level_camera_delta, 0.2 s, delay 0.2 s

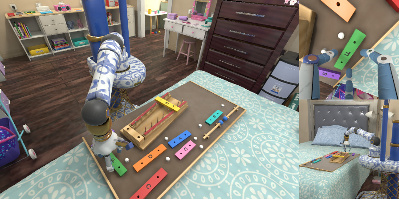R -147 540 290, 0 100 1, -70 1 -72, 65, tips 0 -40 146, 35 20 147, -35 21 147. Base. Camera 597, 1 64 77, 100 -1 0

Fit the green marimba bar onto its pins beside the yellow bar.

R499504500500502500499t500500501i500500500m500500500 B500500500
